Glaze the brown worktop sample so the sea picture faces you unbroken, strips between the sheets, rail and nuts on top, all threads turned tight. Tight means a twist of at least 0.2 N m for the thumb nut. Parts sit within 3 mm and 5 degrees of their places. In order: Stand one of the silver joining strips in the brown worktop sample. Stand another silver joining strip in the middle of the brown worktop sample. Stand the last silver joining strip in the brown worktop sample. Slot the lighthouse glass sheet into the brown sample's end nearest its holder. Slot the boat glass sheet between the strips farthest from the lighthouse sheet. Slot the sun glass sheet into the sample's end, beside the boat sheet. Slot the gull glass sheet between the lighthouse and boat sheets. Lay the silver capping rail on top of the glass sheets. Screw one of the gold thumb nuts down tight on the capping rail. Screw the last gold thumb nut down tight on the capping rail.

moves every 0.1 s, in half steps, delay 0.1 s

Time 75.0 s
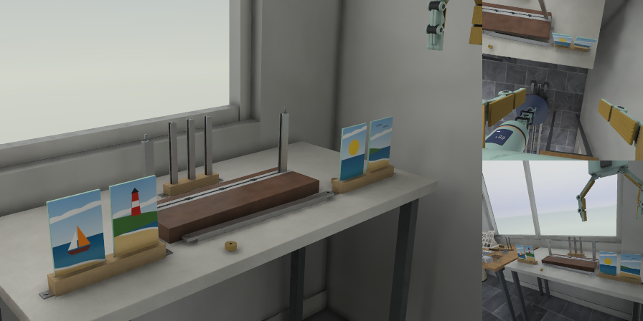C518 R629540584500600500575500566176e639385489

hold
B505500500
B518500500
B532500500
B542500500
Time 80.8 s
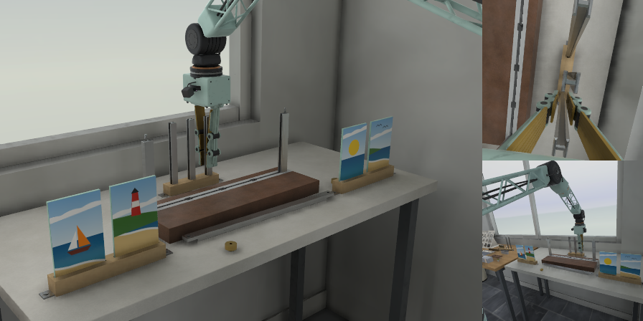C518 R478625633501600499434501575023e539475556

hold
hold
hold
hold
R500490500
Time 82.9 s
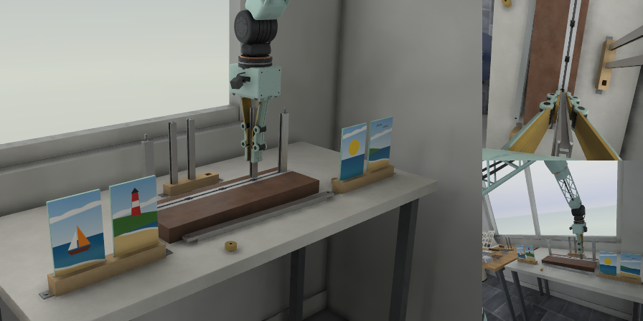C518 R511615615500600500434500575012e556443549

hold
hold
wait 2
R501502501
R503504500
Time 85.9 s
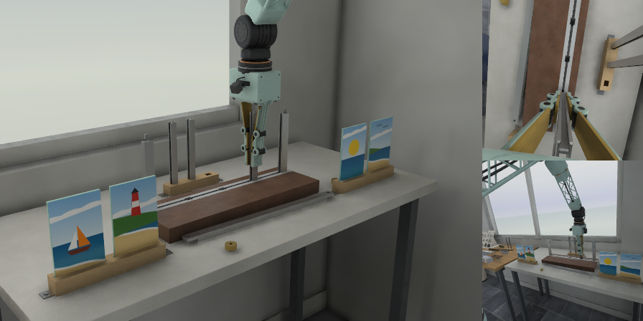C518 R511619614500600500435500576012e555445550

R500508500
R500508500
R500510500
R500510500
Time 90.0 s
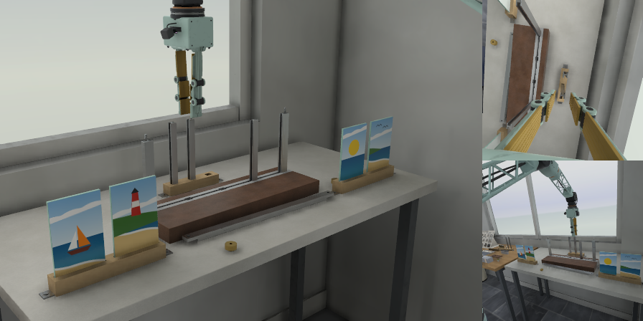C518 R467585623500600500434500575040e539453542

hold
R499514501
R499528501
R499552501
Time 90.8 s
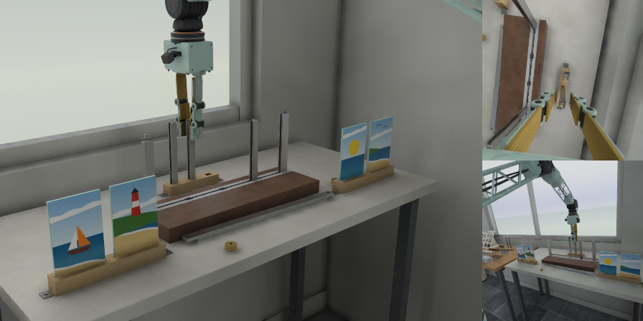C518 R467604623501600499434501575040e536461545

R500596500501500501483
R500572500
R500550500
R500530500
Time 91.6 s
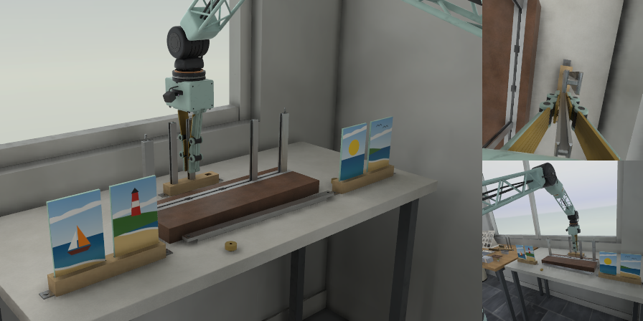C518 R467626623500600500434500575013e532475550

hold
hold
R500490500
R500476500
R500454500
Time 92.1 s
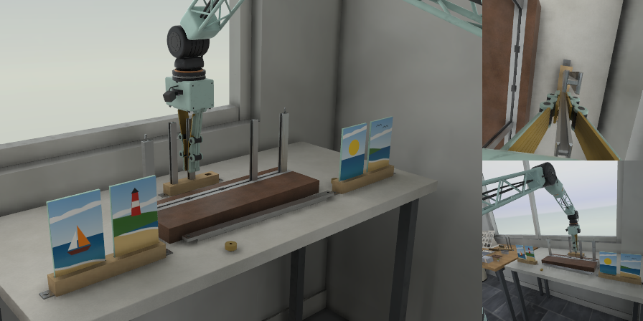C518 R467625623500600500434500575012e532474550

R501440499
R509442490
R519452476
R535472458
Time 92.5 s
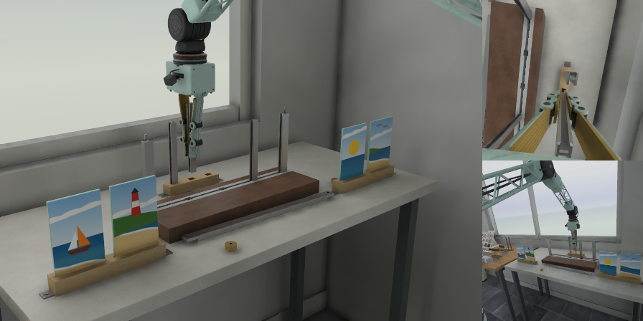C518 R469613621500600501434499575012e534466547

R549488442
R564500428
R569500423
R564502428
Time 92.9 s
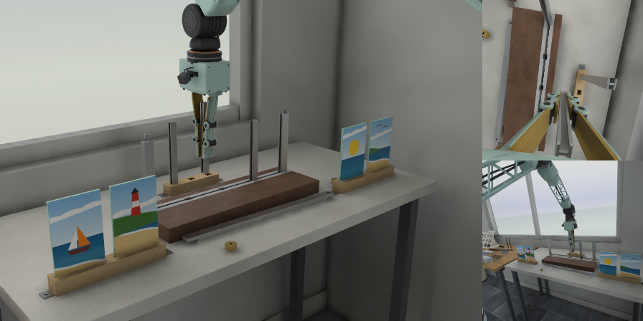C518 R480611608499600502434498575012e539451541

R552508439
R533518460
R519526479497502497500
R508524491
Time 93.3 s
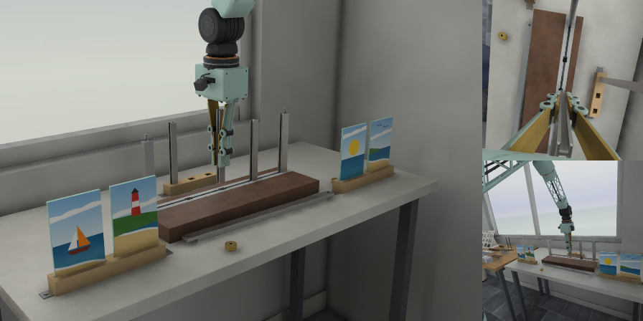C518 R490614597499600501434499575012e543441537

R503514497499500499500
R500504500
hold
hold
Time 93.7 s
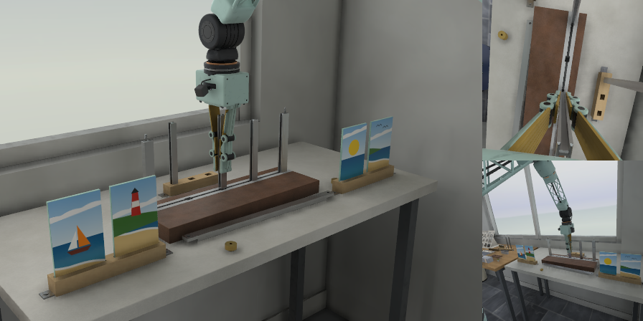C518 R490617596500600500434500575012e542443538

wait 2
R500502500
R500506500
R499510501
R501512501
R501512501
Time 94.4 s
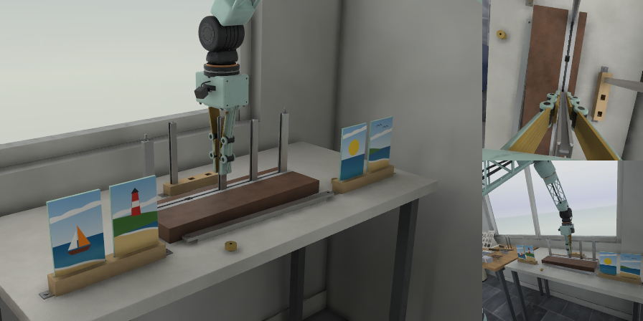C518 R490618596500600500434500575012e542444538

R500512500
R500510500
R500510500
R500510500
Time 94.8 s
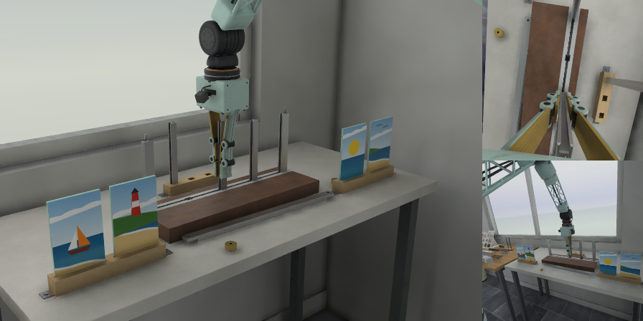C518 R490621596500600500434500575012e541446539

R499510501
R500510500
R500512500
R500510500501500501500
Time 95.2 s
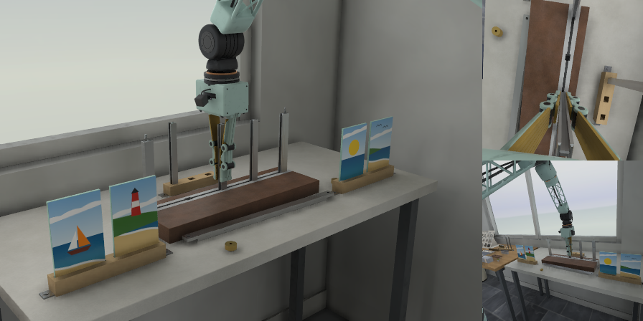C518 R490623597500600500434500575012e540448540

hold
hold
R500500500500500500527
hold
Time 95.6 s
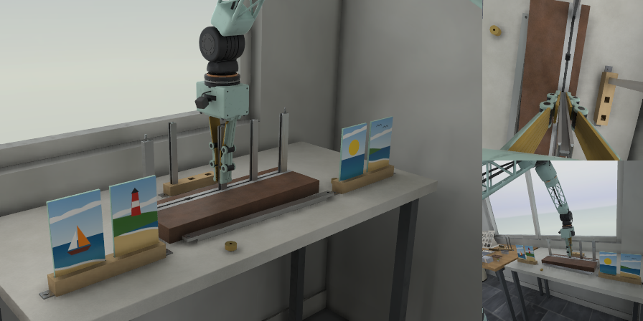C518 R490624596500600500434500575012e540448540

hold
hold
hold
hold
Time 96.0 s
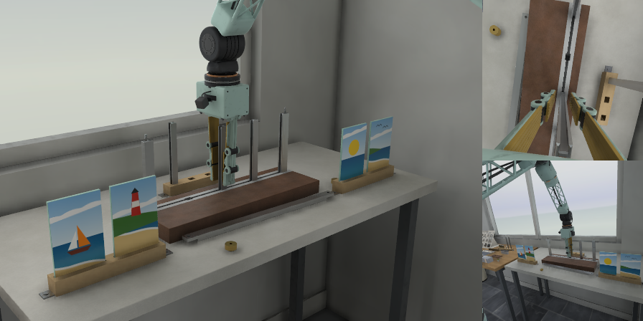C518 R490624596500600500434500575040e540448540

R500498500
R500490500
R500476500
R500454500
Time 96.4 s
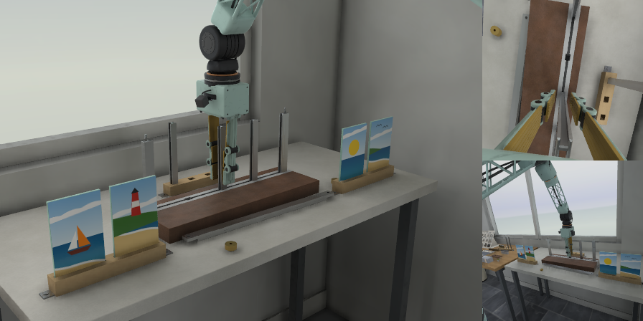C518 R490623596500600501434499575040e540447540

R500432500
R500408500
R500392500
R500386500
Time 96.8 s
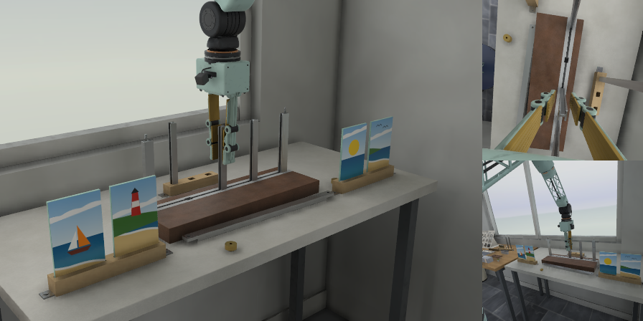C518 R490606597499600501434499575040e544438535

R499390501
R489410506
R477432511
R453462522
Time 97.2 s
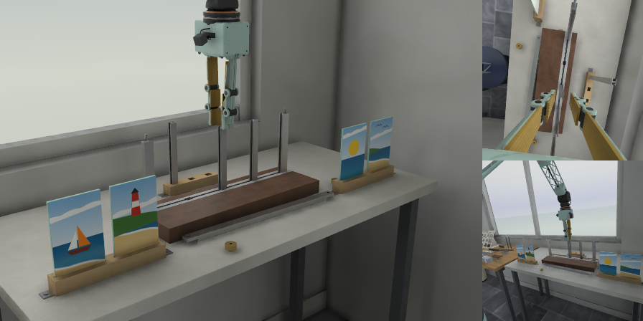C518 R489584597499600501434498575040e551426528

R431482532
R410498543
R397504550
R401508548
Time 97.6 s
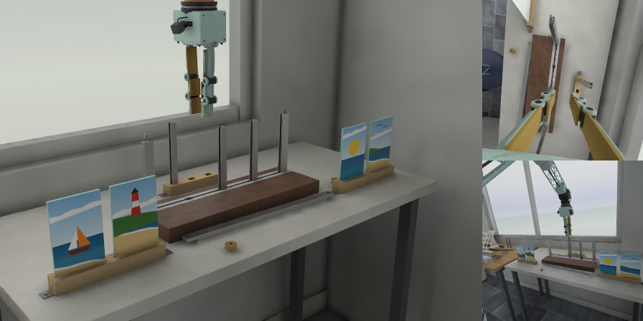C518 R474580605501600500434501575040e545433530

R414512542
R439518529
R460524518
R478524510
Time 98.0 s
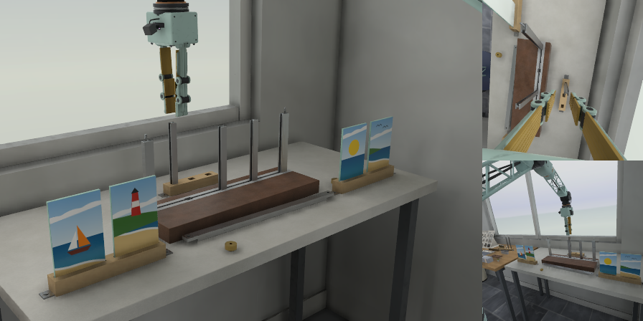C518 R458583612502600499434502575040e534450536

R490516505
hold
R500502500
hold
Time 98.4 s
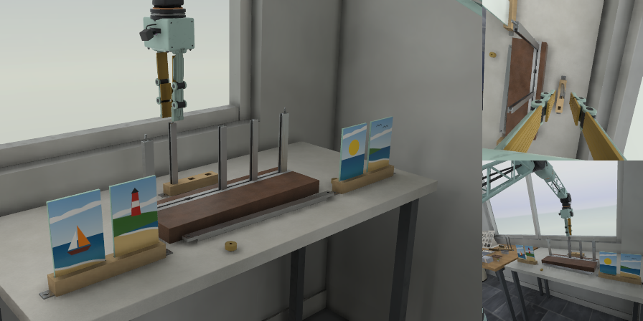C518 R456585613500600500434500575040e532453537

hold
hold
R501512499
R501528499
R500552500
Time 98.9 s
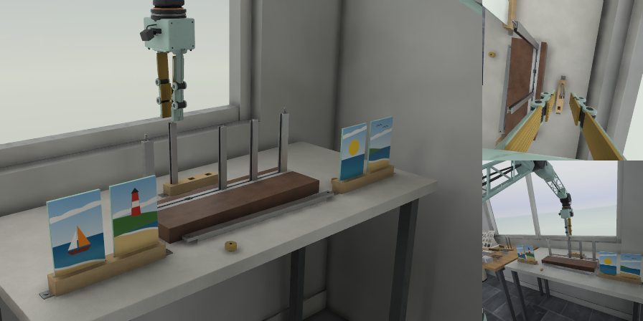C518 R456586613500600501434500575040e532453537

R500570500
R500594500
R500608500500500500500
R499610501
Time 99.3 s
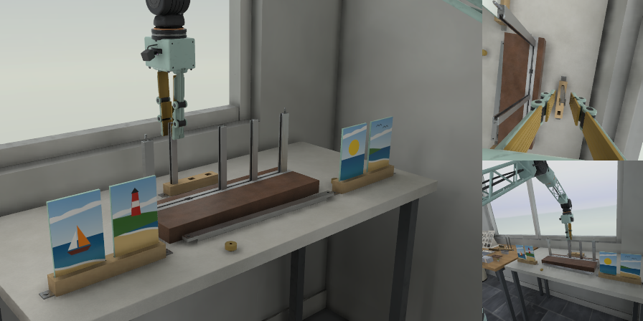C518 R456601613500600500434500575040e529460539

R500596500501500501483
R500572500
R499550499
R500530500
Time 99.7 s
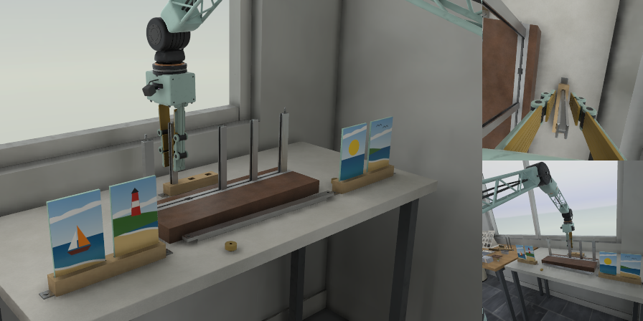C518 R456621613501600500434501575036e526473543

R500516500501500501477
hold
hold
hold
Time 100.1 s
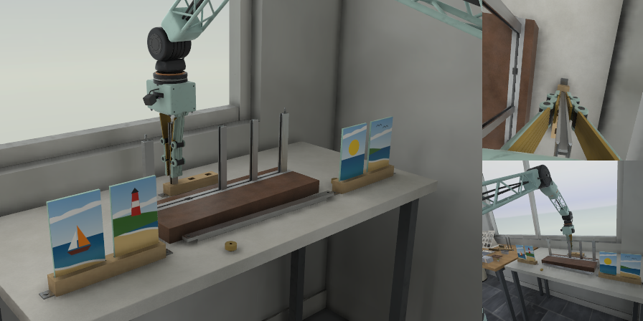C518 R456626613500600500434500575013e525475544

hold
hold
R500490500
R500476500
R500452500
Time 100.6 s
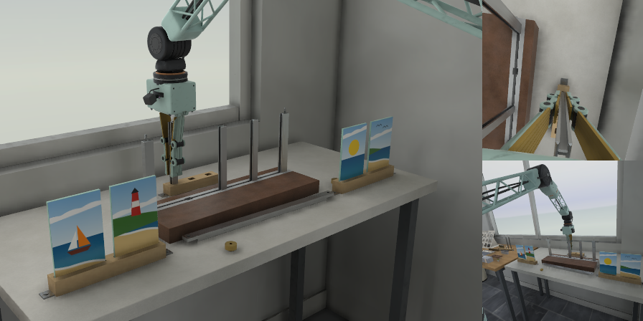C518 R456625613500600501434500575012e525474544

R501438496
R506440484
R511454470
R520474448
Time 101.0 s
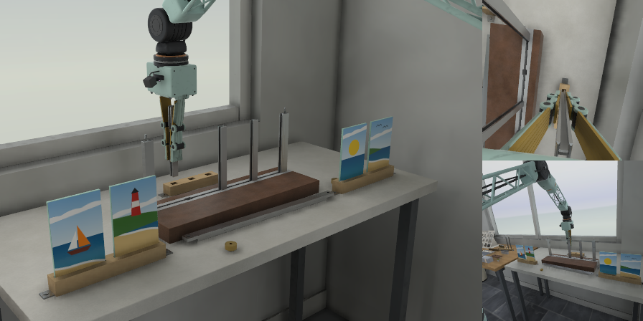C518 R457613611499600501434499575012e528465541

R529490426
R537500407
R541500397
R537500404
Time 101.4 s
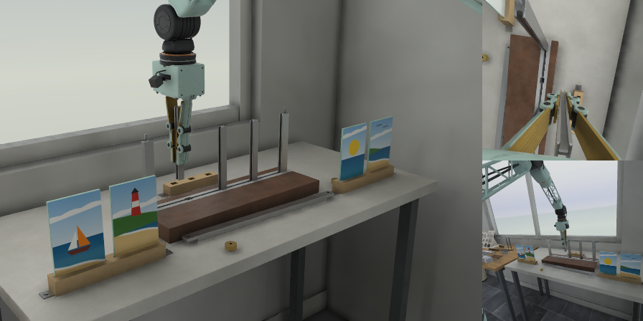C518 R464611594499600502434498575012e530451533

R530506422
R520518448
R513528471
R505524491
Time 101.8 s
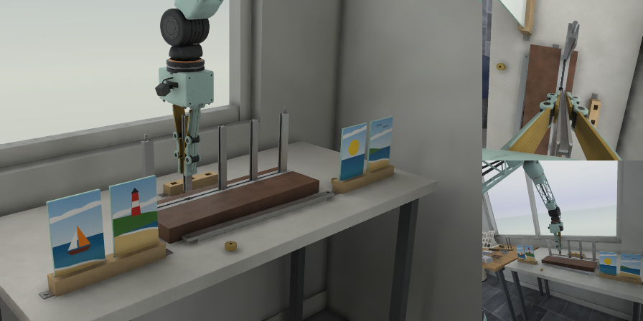C518 R469614579499600502434498575012e531442525

R501514499
hold
R500502500
hold
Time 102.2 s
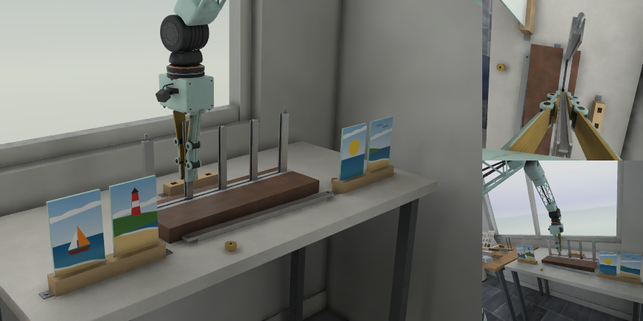C518 R470616578500600500434500575012e530444526

hold
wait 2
R500504500
R500508500
R500512500
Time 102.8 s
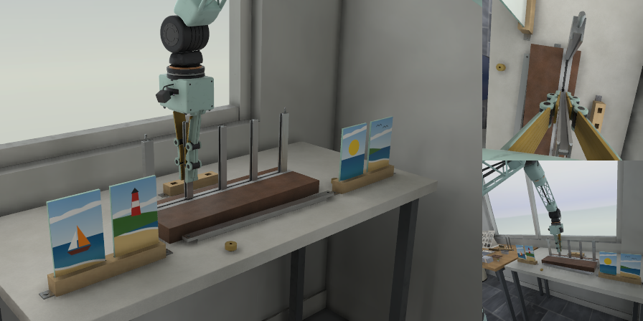C518 R470617578500600500434500575012e529445526

R500512500
R500510500
R500510500
R500510500
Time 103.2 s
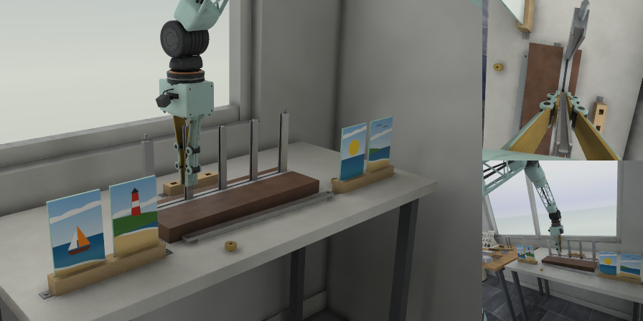C518 R470619578500600500434500575012e529446527

R500512500
R500510500
R500510500
R500512500
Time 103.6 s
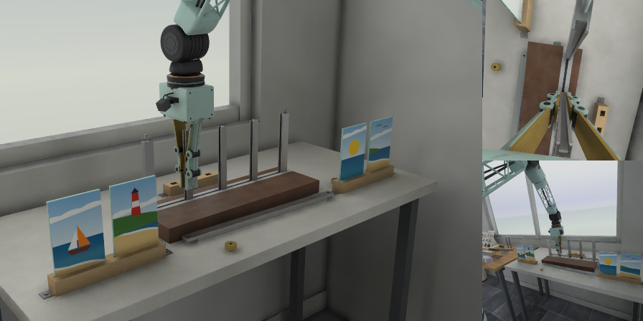C518 R470622578500600500434500575012e528448527

R500512500
hold
hold
hold
hold
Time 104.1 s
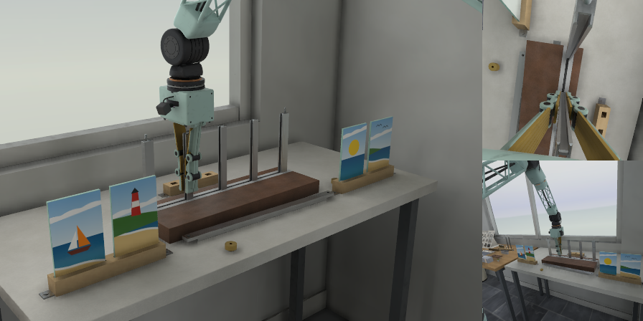C518 R470624578500600500434500575012e527449528

R500500500500500500527
hold
hold
hold
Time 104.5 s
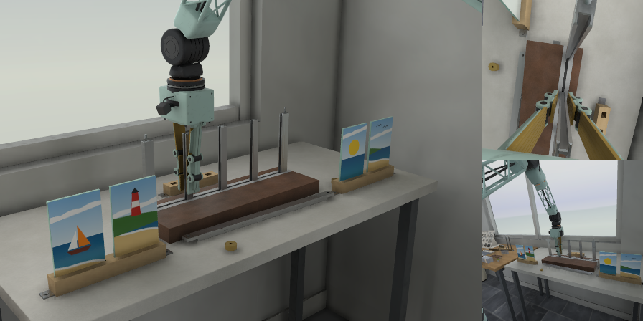C518 R470624578500600500434500575031e527449528

hold
hold
R500494500
R500482500
R500462500
